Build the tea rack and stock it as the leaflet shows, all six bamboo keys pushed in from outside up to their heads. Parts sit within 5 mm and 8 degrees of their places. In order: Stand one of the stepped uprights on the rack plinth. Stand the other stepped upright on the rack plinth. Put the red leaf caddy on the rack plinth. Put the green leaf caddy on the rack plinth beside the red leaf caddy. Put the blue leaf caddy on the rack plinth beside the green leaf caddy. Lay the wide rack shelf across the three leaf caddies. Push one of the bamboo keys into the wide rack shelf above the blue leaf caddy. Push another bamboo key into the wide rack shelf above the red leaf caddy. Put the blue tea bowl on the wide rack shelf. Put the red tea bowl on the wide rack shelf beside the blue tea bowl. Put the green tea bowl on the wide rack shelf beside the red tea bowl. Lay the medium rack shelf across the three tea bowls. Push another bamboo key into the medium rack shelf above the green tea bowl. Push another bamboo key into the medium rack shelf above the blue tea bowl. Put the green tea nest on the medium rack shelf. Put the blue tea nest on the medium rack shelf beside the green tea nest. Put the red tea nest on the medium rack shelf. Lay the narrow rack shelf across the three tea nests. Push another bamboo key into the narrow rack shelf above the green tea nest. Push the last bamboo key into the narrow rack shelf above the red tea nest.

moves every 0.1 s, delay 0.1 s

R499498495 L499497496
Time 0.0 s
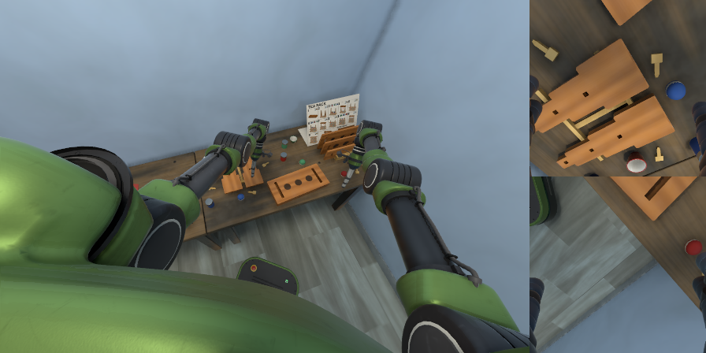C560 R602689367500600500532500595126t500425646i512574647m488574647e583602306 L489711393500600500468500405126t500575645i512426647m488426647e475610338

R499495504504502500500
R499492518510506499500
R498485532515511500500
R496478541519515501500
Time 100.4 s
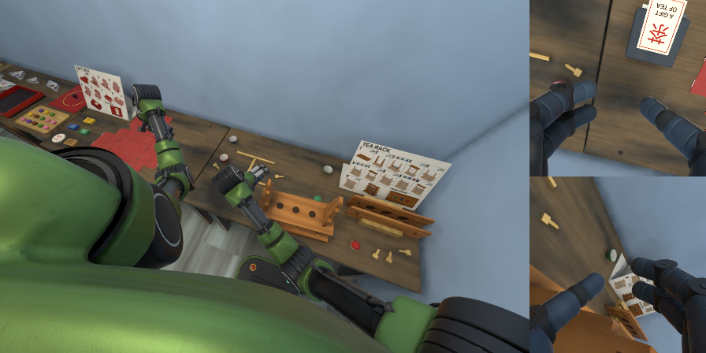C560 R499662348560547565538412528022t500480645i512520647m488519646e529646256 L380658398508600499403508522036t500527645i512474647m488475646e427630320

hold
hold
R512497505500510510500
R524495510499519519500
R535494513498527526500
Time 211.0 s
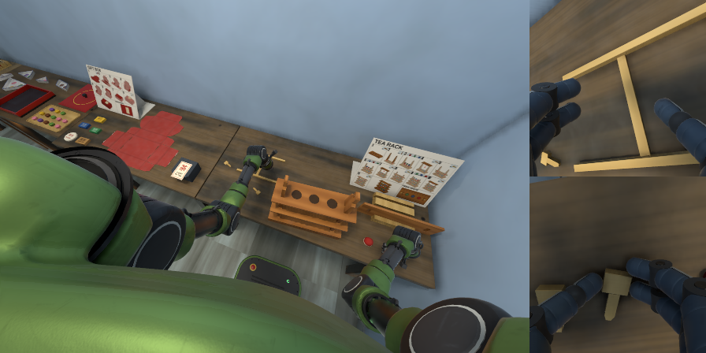C560 R655736281499600501409499540020t500478645i512515647m488517647e574654238 L499713405495574567565554446063t500541645i512460647m488460647e464649295

Rt500499500i500495500m500501500
Ri500495500m500501500
Ri500495500
Ri500495500
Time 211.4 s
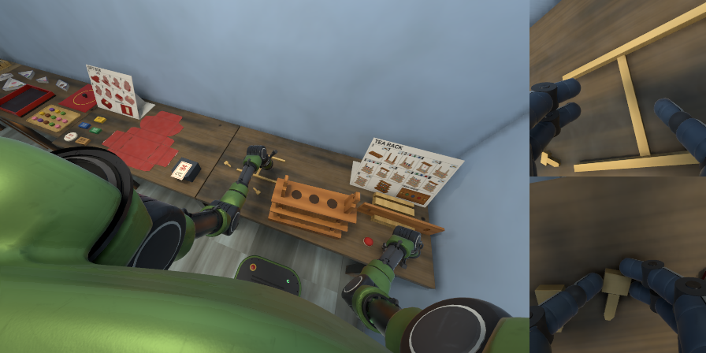C560 R655736281499600501409498540018t500478645i512510647m488517647e574654238 L499713405495574567565554446063t500541645i512460647m488460647e464649295

Ri500499499m500499499
R499501499t500504499i500498498m500496498
Rt500507498i500496498m500493498
R499496499t500507498
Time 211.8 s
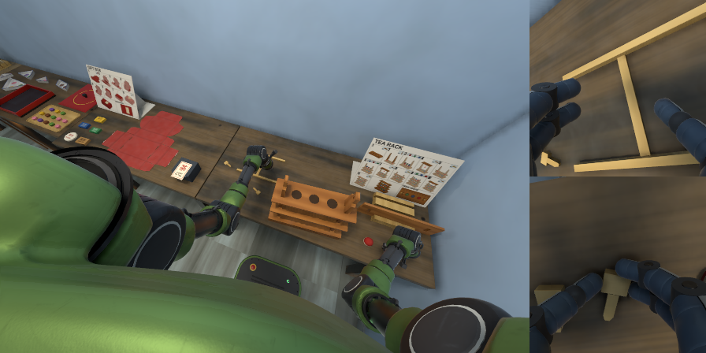C560 R655736281499600501408498540015t500478645i512506645m488516646e574654238 L499713405495574567565554446063t500541645i512460647m488460647e464649295

R498487499
R499479500m500493498
R499476499
R499480499t500503500i500501500m500494498
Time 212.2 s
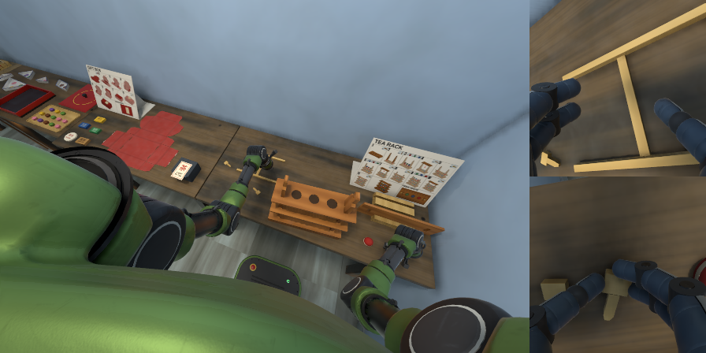C560 R655732280498600501409498540012t500480644i512504645m488516646e573654237 L499713404495574567565554446063t500541645i512460647m488460647e464649295

R499488499
hold
Ri500499500
hold
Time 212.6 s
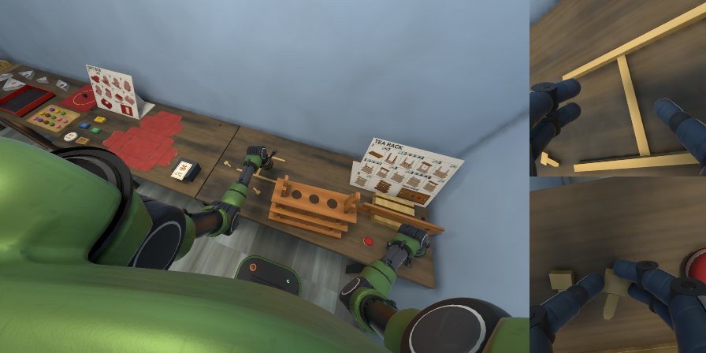C560 R655728280498600501409498540013t500480645i512505645m488515646e572654236 L499713404495574567565554446063t500541645i512460647m488460647e464649295

hold
R502495503506507499500
R505490507512514498500
R508485510518521497500
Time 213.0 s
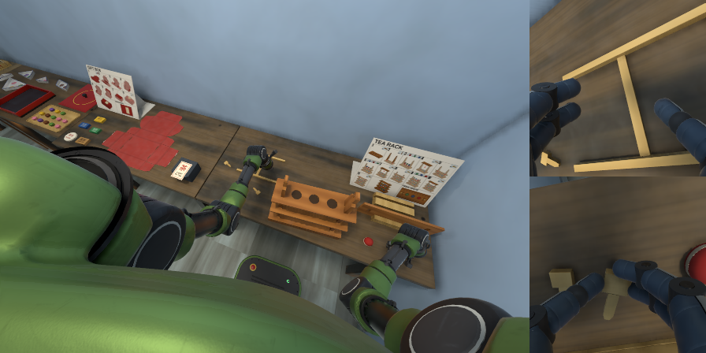C560 R655727281499600505410497544013t500480645i512505645m488515646e572654236 L499713404495574567565554446063t500541645i512460647m488460647e464649295

R509483512521524497500
R510481514522526497500
R509480514523525498500
R508482512520522498500
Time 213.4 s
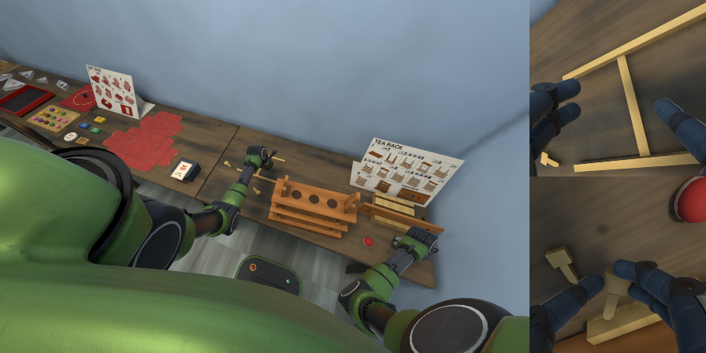C560 R659721287507596528426486566013t500480645i512505645m488515646e571654234 L499713405495574567565554446063t500541645i512460647m488460647e464649295

R506486509516518499500
R503491506510511500500
R501496502505505500500
R500498500
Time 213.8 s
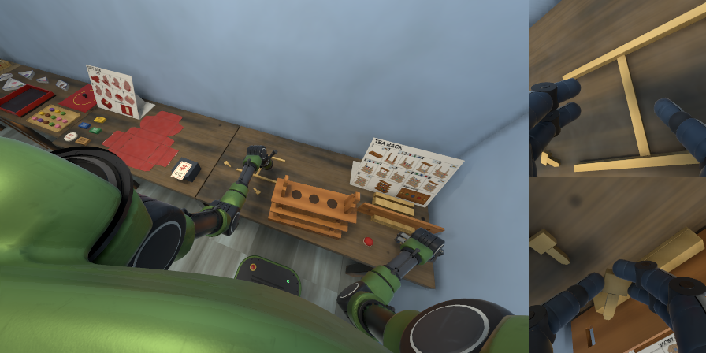C560 R661717290515589543440473576013t500480645i512505645m488515646e570655233 L499713405495574567565554446063t500541645i512460647m488460647e464649295

hold
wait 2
B500501500
B504508500
B510521500
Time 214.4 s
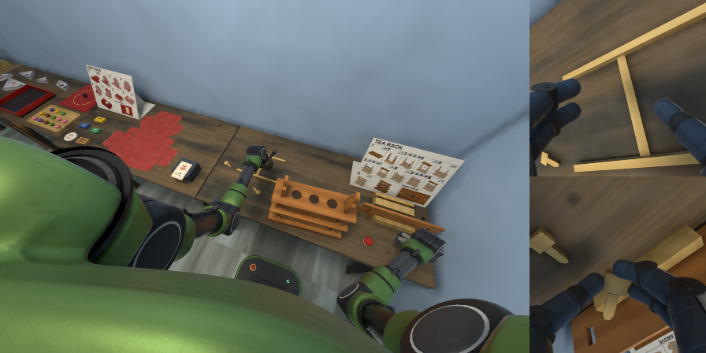C560 R661716290515589544441473576013t500480645i512505645m488515646e569655233 L499713405495574567565554446063t500541645i512460647m488460647e464649295

B516536500
B519545501
B521549501
B520547501
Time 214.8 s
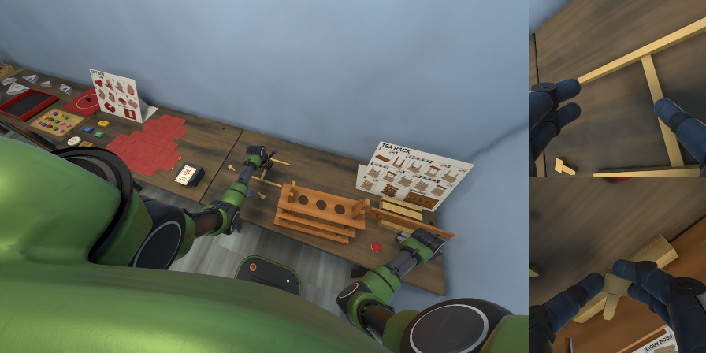C560 R660717292515589544441473576013t500480645i512505645m488515646e567655234 L498713406495574567565554446063t500541645i512460647m488460647e462649297

B517538500
B511524500
B504509500
hold
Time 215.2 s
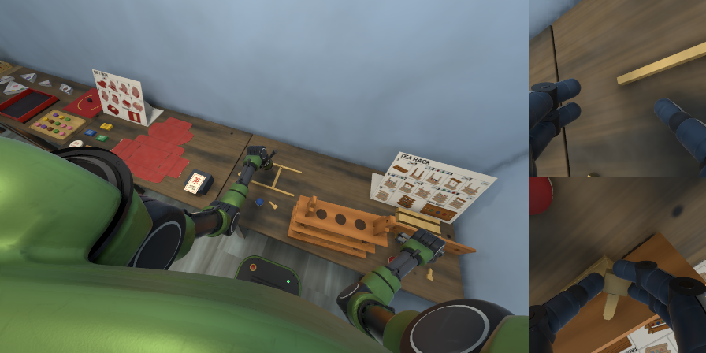C560 R663716289516589543440474576013t500480645i512505645m488515646e572655231 L501714403496574567565553445063t500541645i512460647m488460647e467649293

hold
hold
hold
hold
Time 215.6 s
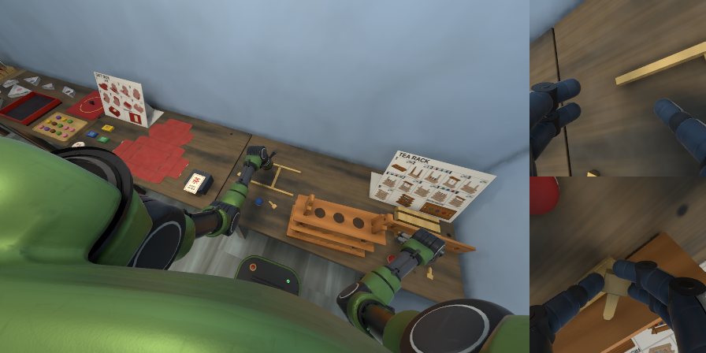C560 R661717291515589544441473576013t500480645i512505645m488515646e568655234 L499713405495574567564554446063t500541645i512460647m488460647e463649296

hold
hold
hold
hold
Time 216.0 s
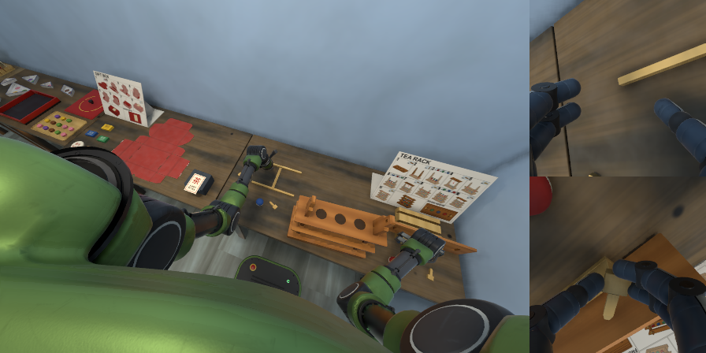C560 R662716290515589543440473576013t500480645i512505645m488515646e570655232 L500713404495574567565554446063t500541645i512460647m488460647e465649295

hold
hold
R499498500501501500500
R499496500504508502500
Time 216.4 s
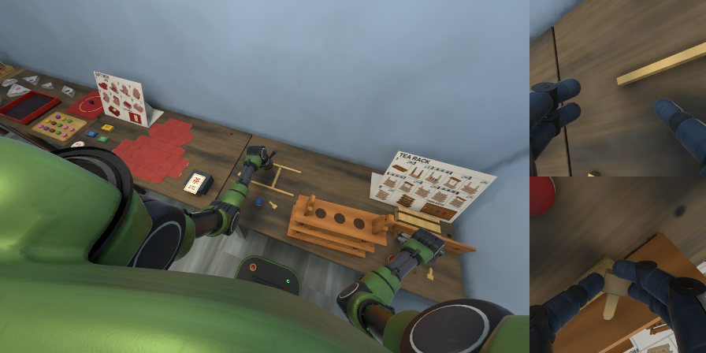C560 R661716290515589544441473576013t500480645i512505645m488515646e569655233 L499713405495574567565554446063t500541645i512460647m488460647e464649295

R499492499508516504500
R499489499513525506500
R498486500515530507500
R498485500516533508500
